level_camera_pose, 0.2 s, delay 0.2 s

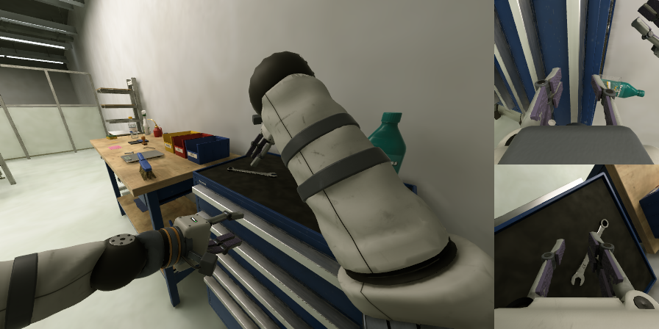R 24 177 556, -51 83 22, -17 -35 92, 41. L -33 288 330, 65 35 68, 23 -94 26, 52. Camera 413, 0 34 94, 100 0 0
R506544389449583522483465592041 L492572332565535568523406526052

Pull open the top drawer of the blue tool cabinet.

R506550399452580536524472593037 L493573333564534569523406525052
